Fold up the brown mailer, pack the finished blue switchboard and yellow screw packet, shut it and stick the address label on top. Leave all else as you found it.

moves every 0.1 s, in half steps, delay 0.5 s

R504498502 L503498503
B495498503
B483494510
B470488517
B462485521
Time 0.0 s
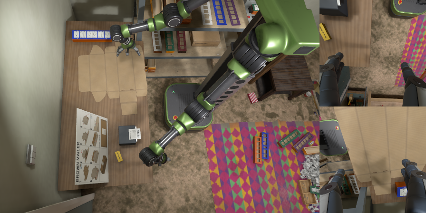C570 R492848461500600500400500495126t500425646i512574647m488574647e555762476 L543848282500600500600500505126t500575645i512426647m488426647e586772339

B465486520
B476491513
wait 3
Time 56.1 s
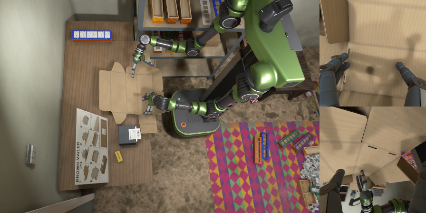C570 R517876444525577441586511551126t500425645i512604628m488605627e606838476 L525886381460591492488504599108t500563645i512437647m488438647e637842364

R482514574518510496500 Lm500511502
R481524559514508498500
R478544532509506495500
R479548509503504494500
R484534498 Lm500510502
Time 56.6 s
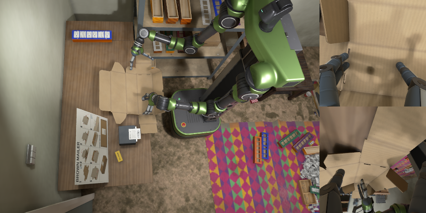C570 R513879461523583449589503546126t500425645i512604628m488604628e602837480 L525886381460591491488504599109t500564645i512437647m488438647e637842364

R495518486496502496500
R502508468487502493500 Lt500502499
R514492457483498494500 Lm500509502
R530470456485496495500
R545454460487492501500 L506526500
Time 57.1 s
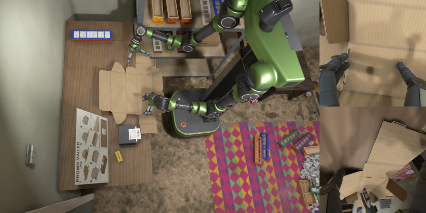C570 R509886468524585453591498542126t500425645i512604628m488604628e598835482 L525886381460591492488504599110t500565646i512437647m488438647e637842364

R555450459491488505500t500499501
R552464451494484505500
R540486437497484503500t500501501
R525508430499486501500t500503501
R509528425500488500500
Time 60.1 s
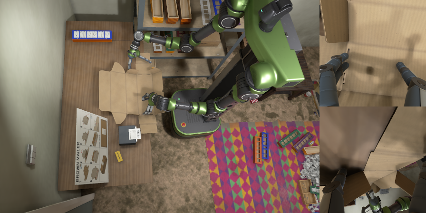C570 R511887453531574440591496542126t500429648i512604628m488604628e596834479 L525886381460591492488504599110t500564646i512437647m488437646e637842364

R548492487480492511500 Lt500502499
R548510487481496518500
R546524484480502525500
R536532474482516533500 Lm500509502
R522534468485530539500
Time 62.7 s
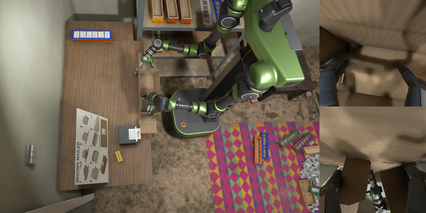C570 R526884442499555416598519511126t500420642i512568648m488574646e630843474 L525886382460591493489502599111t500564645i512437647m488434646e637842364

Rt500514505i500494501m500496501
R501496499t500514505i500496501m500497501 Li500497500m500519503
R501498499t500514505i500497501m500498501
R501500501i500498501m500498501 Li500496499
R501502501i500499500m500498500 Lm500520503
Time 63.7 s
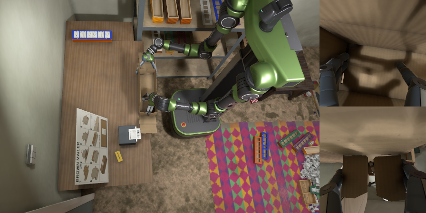C570 R527881442498544410600508501126t500426645i512568649m488570648e631843474 L525886382460591494489502599111t500565645i512438647m488434646e637842364

Rt500508503 Li500495499
Ri500499500 L506520497t500496502i500493499m500522504
Rt500507503i500500499 L518488499500498500500i500493499
Rt500506502 L534450501501500501500t500497502i500493498
L547414503i500494498
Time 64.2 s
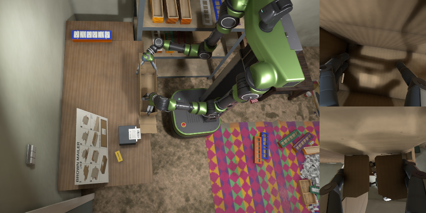C570 R527881442497544410600508501126t500429646i512571647m488573646e631843474 L526886382460591493490503599111t500564645i512438647m488434646e637842364

Rt500504501i500500501 L548386504t500503499m500496500
Rt500503501i500500501m500494503 L534378504t500504498i500501500m500484497
L514382503t500504498i500504501m500482497
Rt500502501 L501414499
Rm500493503
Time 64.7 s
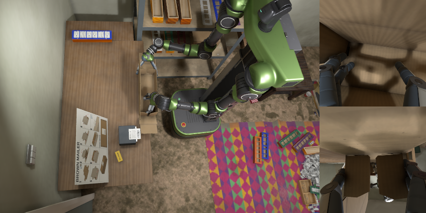C570 R527881442497544410600508501126t500430647i512572646m488575646e632843474 L529880382460591494490503599101t500562647i512432646m488454650e641843364

Rt500502501m500492503
Rt500503501
Rt500503501m500491503
hold
Rt500503501
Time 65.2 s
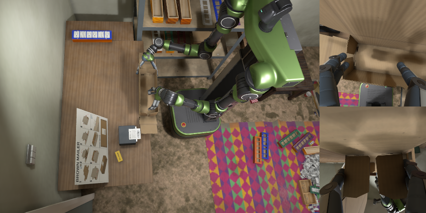C570 R527881442497544410600508501126t500427646i512573647m488575646e631843474 L533860383459591494490502599114t500566645i512434646m488436647e639842364

hold
L504504496
Rt500504501
hold
hold
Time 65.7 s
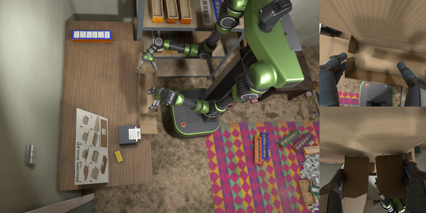C570 R527881442498544410600508501126t500426646i512573647m488573647e631843474 L533859383459591494490502599114t500566645i512434646m488436647e638842364

hold
L531504457508506509500t500494500i500507500m500505499
L563506418518510516500t500488500i500513500m500511499
L588510389525510523500t500488500i500513500m500511500
Rt500505502 L598516382530508529500t500488500i500513500m500512500
L592528379534504536500t500488500i500513500m500513500
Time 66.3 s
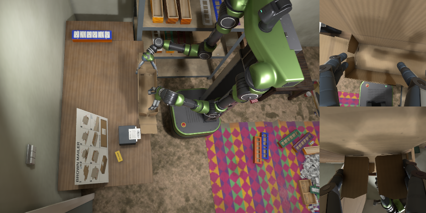C570 R527881442498544410600508501126t500425645i512573647m488573647e631843474 L533859382459591494490502599114t500566645i512434646m488436647e639842364

L585542378537500542500t500488500i500513500m500512500
L567554373538496546500t500498500i500501500m500501500
L550560367538494552500t500493500i500506500m500506500
L528560361532492557500t500497500i500504500m500504500
L510558356525490562500t500495500i500505500m500505500
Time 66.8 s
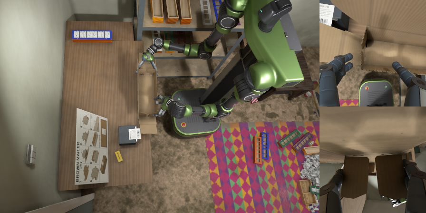C570 R527881442497544410600508501126t500425645i512573647m488573647e631843474 L546861366448585509497487599083t500551645i512451646m488450646e658843367

L487564361517490564500t500495500i500504500m500504500
L471568376508492561500t500486498i500510499m500510499
L454552414500494544500t500496500i500503500m500503500
Rm500493502 L443530452498494524500t500503500i500498500m500499500
Rt500505503 L437512480
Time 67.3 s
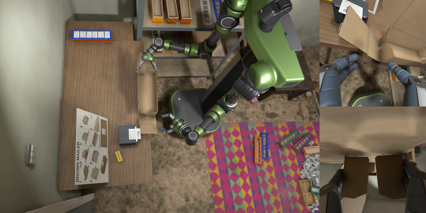C570 R527881442497544410600508501126t500426645i512573647m488573647e631843474 L556871340422556527504461592063t500541646i512461646m488460646e656843371

L438502495506500500500
L452492510533504494500
Rt500506502 L468482525560508487500
L482480533571510488500
L491480534568512491500
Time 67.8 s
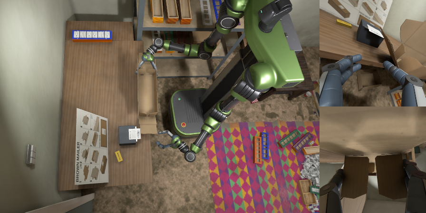C570 R527881442497544410600508501126t500426645i512573647m488572647e631843474 L548880321407526525513460591053t500535645i512465646m488465646e644843356

Rm500494503 L492484532561512495500
L493486531555512497500
L492486532554514499500
L492486535554514499500
Ri500500499 L492486538554514501500
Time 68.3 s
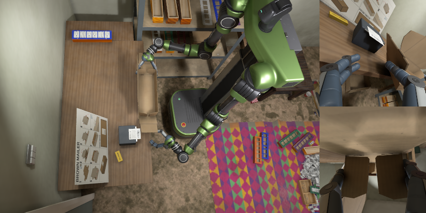C570 R527881442497544410600508501126t500426646i512573647m488573646e631843474 L539877325409522536514434574057t500538645i512463646m488463646e639841351

L492488541551514501500
L491488555535512505500
Rt500505501 L492486571520512509500
L495486582507512510500
L495484585500512511500
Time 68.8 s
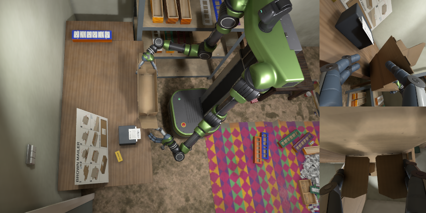C570 R527881442497544410600508501126t500426646i512573647m488574647e631843474 L537874332414506551517410541057t500538645i512463646m488463646e635840348

L495482585494512503500
Rm500492502 L494482580485512493500
Rt500503501 L491482569462514478500
Rt500503502i500500501 L487484553440516469500
L486488535433514467500
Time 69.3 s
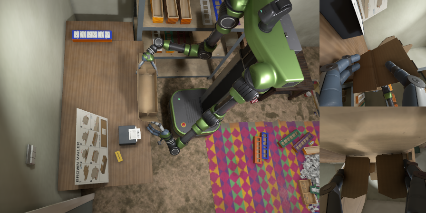C570 R527881442497544410600508501126t500427645i512573646m488574647e631843474 L535870346419492558524405521057t500538645i512463646m488463646e634841352

Rm500495502 L485494522436510470500
Rm500496502 L485498517441508473500t500501501
Rt500505502m500497502 L485500517443508474500
L482504519434508468500
Rt500505502 L480508522423506465500
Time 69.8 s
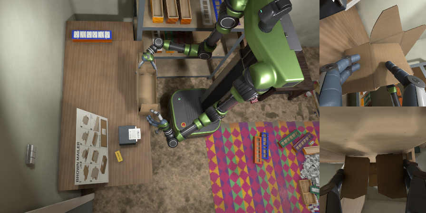C570 R527881443497544410600508501126t500425645i512573646m488571647e631843474 L533867361426515565517410540057t500538645i512463646m488463646e642843359

L478512521422502470500
L481516515428500477500
Rm500496502 L488512508451498486500
Rm500496501 L496508501
Lt500499499
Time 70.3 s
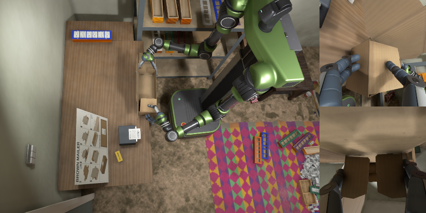C570 R527881442497544410600508501126t500425646i512573647m488572647e632843474 L530868366438557554504434575058t500539646i512463646m488463646e642843360

L503504497497500500500
Rt500505501
hold
Rt500504501m500497501 L502504496494500500500t500495500i500505500m500505500
L500506494483500500500
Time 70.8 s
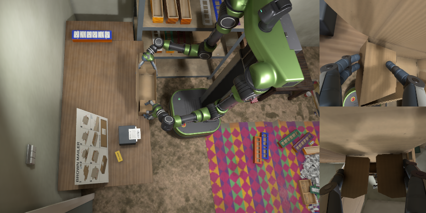C570 R527881442497544410600508501126t500426646i512573647m488573647e632843474 L527871368447581527497467594058t500539646i512463646m488463646e640843361

Rt500503501 L499510493472500499500t500500501m500505500
L497512491463500499500i500505500m500505500
Rt500502501 L497512491460498499500t500501500m500505500
L497512491460498499500i500505500m500505500
Ri500499499 L499516490469498499500i500504500m500505500
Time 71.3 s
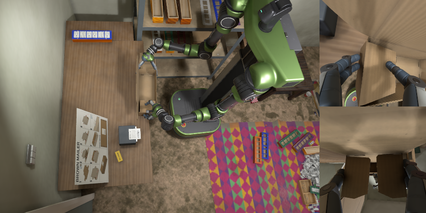C570 R527881442497544410600508501126t500427646i512573647m488573647e632843474 L527871368448581525497469595055t500538645i512465646m488465646e640843361

L499520490480500499500i500504500m500505500
L499524490490500501500i500504500m500504500
L497526489i500504500m500504500
Ri500500501 L499526490i500504500m500504500
L499528490i500504500m500504500
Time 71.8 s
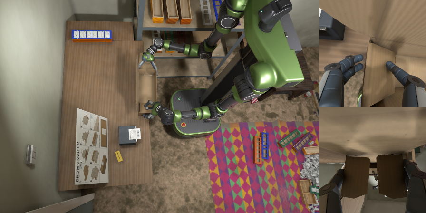C570 R527881442497544410600508501126t500426645i512573647m488573646e631843474 L526873366448585504497494600050t500539645i512472646m488472646e641843362

Rt500502502 L497528491i500504500m500504500
Rm500496502 L497526491500500503500i500504500m500504500
L499522493i500504500m500504500
Rt500504501 Li500504500m500504500
L502508496i500504500m500504500
